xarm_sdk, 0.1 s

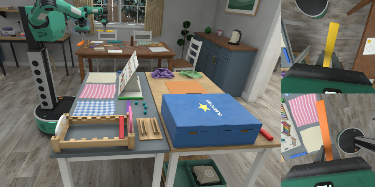R 440 -215 341, 0 -20 -98, -100 -2 0, 24. L 514 364 351, 0 0 -100, 0 100 0, 24. Base. Camera 984 -1814 688, -1 88 -47, 100 3 4
right.set_servo_cartesian([439.8, -215.4, 341.0, 179.9, -11.3, -88.9])
right.set_gripper_position(185)
left.set_servo_cartesian([514.2, 364.1, 350.7, 179.7, -0.1, 179.9])
left.set_gripper_position(185)
base.move(0.0, 0.0, 0.0)

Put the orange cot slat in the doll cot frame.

right.set_servo_cartesian([440.4, -214.7, 341.1, 179.9, -11.4, -88.9])
right.set_gripper_position(0)
left.set_servo_cartesian([514.8, 364.8, 350.3, 179.8, -0.2, 179.9])
left.set_gripper_position(1)
base.move(-11.7, -31.7, 2.9)
